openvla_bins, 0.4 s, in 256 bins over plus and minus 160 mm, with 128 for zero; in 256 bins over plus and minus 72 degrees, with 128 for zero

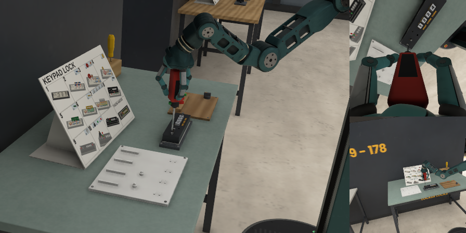R 3 -76 1544, -9 91 40, 98 15 -12, 41, tips 0 -30 151, 26 15 151, -23 13 151. Base. Camera 744, 9 -91 -40

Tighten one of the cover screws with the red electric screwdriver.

128 137 131 128 128 128 45 128 127 128 128 128 128 128 128 128 128 128 128
